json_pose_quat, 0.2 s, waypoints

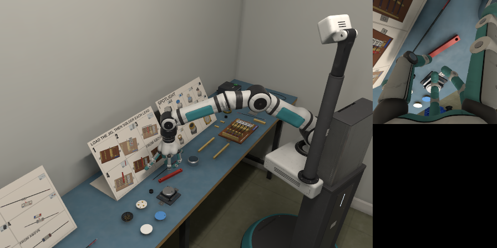R 440 586 82, 0 0 -100, -100 -3 0, 29, tips 0 -23 147, 108 -36 133, 13 18 146, -13 18 147, -109 -35 133. Base. Camera -589 1282 1105, 67 -52 -53, -61 -80 1
{"arm": {"position": [0.440, 0.586, 0.082], "rotation": [0.001, 0.719, -0.695, -0.002], "gripper": 0.029, "thumb": [0.000, -0.023, 0.147], "index": [0.108, -0.036, 0.133], "middle": [0.013, 0.018, 0.146], "ring": [-0.013, 0.018, 0.147], "little": [-0.109, -0.035, 0.133]}, "base": [0.000, 0.000, 0.000]}

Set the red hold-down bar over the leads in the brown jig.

{"arm": {"position": [0.440, 0.586, 0.042], "gripper": 0.030, "thumb": [0.000, -0.023, 0.146], "index": [0.112, -0.036, 0.129], "middle": [0.014, 0.019, 0.147], "ring": [-0.014, 0.018, 0.147], "little": [-0.113, -0.036, 0.129]}}
